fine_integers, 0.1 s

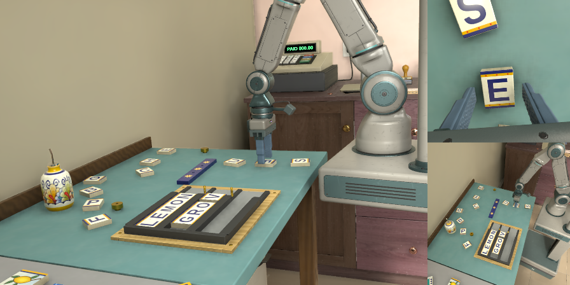R 385 74 27, 0 0 -100, -13 99 0, 60. Base. Camera -225 1309 398, 52 -82 -22, -85 -52 -8
38486,7370,2707,2122,-31336,62,5965,0,0,0

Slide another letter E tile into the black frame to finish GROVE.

38402,7345,1438,2124,-31347,58,5965,-1,0,0
